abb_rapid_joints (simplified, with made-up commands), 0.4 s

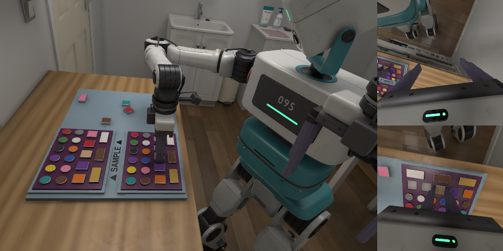R joints 84 50 -77 121 -89 99 -83, 382 -192 36, 0 0 -100, 45 89 0, 29. L joints 146 51 -105 112 133 -104 62, 320 220 264, 0 0 -100, 0 100 0, 128. Torso joints 302. Base. Camera 690 287 562, -53 -62 -58, -82 55 15
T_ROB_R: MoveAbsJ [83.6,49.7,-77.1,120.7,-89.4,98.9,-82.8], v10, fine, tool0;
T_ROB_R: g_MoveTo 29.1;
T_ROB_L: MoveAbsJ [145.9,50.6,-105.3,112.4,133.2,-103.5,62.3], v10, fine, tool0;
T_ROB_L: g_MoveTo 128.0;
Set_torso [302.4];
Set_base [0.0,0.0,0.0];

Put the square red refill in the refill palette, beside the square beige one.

T_ROB_R: MoveAbsJ [84.1,49.6,-76.8,120.6,-88.8,99.3,-82.7], v10, fine, tool0;
T_ROB_R: g_MoveTo 44.1;
